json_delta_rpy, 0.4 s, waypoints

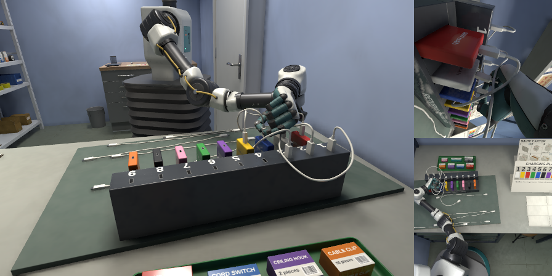R 453 -585 139, -71 -54 -45, 56 -82 11, 0, tips 16 36 105, 19 56 107, 6 45 63, -10 43 56, -22 41 51. Base. Camera 478 -1118 347, -25 89 -39, 96 26 -2

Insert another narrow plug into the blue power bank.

{"arm": {"position": {"x": 2.9, "y": 2.2, "z": -2.7}, "rotation": {"roll": 0.2, "pitch": 0.6, "yaw": 0.0}, "thumb": {"thumb_x": 4.4, "thumb_y": 22.4, "thumb_z": -13.7}, "index": {"index_x": 5.4, "index_y": -21.3, "index_z": -16.0}, "middle": {"middle_x": 0.0, "middle_y": -0.7, "middle_z": 0.6}, "ring": {"ring_x": -0.3, "ring_y": 0.1, "ring_z": 0.0}, "little": {"little_x": 0.3, "little_y": 0.0, "little_z": -0.1}}, "base": {"forward": -0.2, "left": -0.1, "turn_left": 0.0}}
